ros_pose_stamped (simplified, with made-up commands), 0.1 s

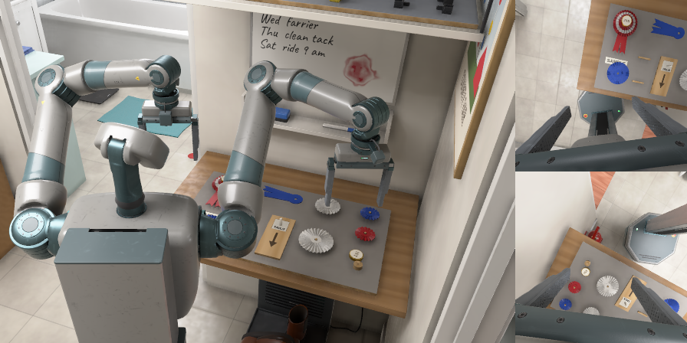R 176 -554 310, 0 0 -100, 0 100 0, 128. L 359 -54 329, 0 0 -100, 0 -100 0, 128. Base. Camera -817 -253 1118, 81 -4 -58, -3 -100 3
right_pose: {position: {x: 0.1759, y: -0.5540, z: 0.3105}, orientation: {x: 0.000, y: -1.000, z: -0.001, w: 0.001}}
right_gripper: {position: 0.1280}
left_pose: {position: {x: 0.3585, y: -0.0542, z: 0.3291}, orientation: {x: -1.000, y: 0.000, z: 0.002, w: 0.001}}
left_gripper: {position: 0.1280}
base: {forward: 0.0000, left: 0.0000, turn_left: 0.000}

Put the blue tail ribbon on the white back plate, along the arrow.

right_pose: {position: {x: 0.1751, y: -0.5543, z: 0.3105}, orientation: {x: 0.000, y: -1.000, z: -0.002, w: 0.001}}
left_pose: {position: {x: 0.3577, y: -0.0545, z: 0.3294}, orientation: {x: -1.000, y: 0.000, z: 0.001, w: 0.001}}
base: {forward: -0.0122, left: 0.0311, turn_left: 0.116}
